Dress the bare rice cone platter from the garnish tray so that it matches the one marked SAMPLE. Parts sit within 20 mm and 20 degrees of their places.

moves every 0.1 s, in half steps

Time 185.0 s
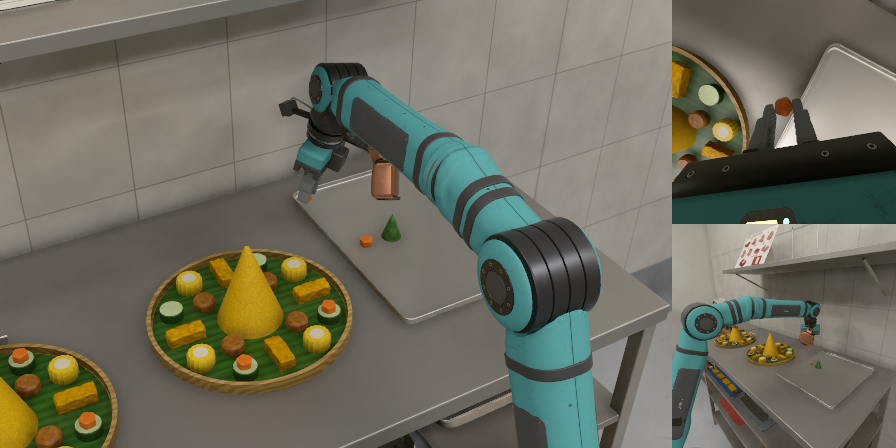C536 R489733594476597510537500593023

R414498384500468500500
R416506386500468500500
R425524399498468501500
R439542418498470501500
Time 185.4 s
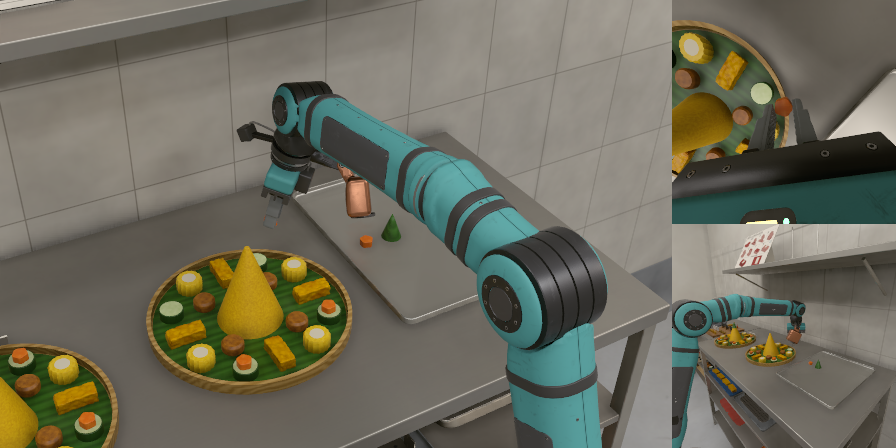C536 R476734578475597506521499598023

R462556446498476501500
R480560470498482501500
R495550486
R499536496
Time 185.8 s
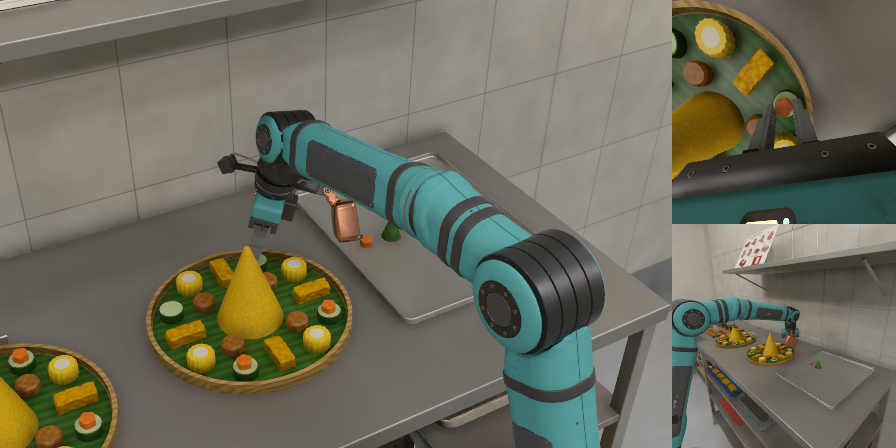C536 R469745569474597502507500600023

R502518499
hold
hold
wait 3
R504496499
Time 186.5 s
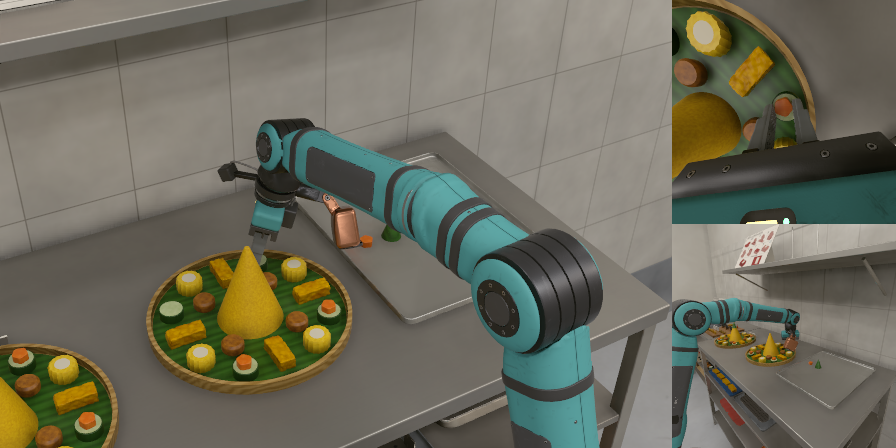C536 R469747569474597501507500600023

hold
hold
hold
hold
R502498499500500500509
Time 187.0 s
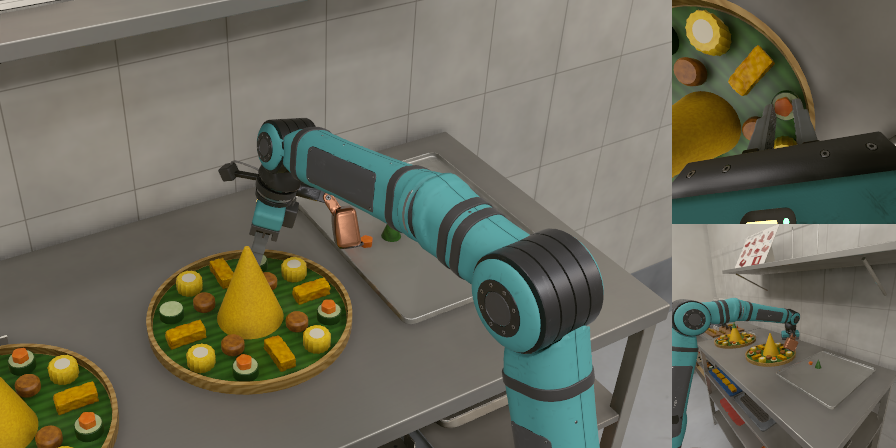C536 R469747569474597501507500600023

hold
hold
hold
R504486499
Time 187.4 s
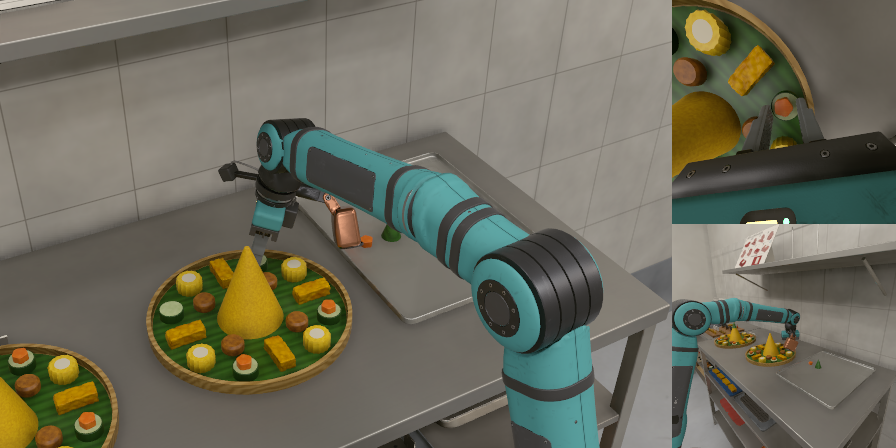C536 R469747569474597501507500600032

R504466499502500499500
R511442502502500496500
R525424507501500492500
R554428520499500488504
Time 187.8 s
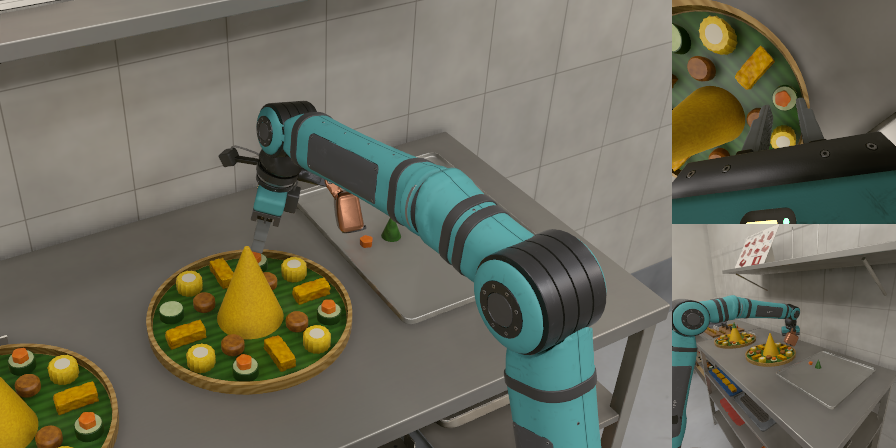C536 R471738569477597502507499600032

R591450535498500487500
R620478548499500486500
R636500556499500486500
R640510555499500486500
